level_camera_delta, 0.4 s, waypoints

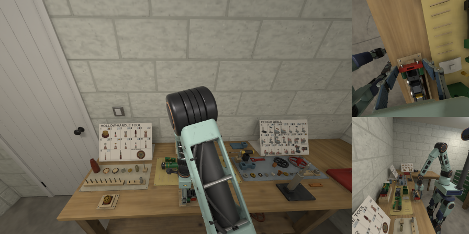R 42 706 384, -1 100 1, -3 -1 100, 80. Base. Camera 759, 0 48 88, 100 0 0

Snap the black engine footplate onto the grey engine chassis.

R506478506500500500508 B500500500
